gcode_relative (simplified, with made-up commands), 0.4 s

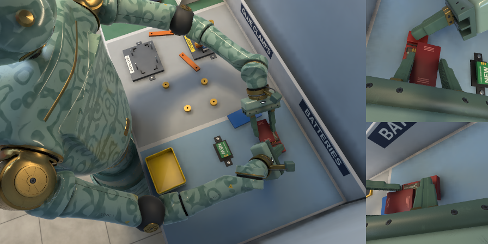R 645 -14 882, 55 62 -56, 47 -78 -41, 0. L 595 39 900, 25 -65 -71, -93 -36 0, 47. Base. Camera 421 -318 1753, -11 40 -91, 99 9 -8

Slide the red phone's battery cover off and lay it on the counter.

T2 G91 G1 X-38.2 Y-31.2 Z-23.0 A-0.3 B0.1 C0.7 S37.1
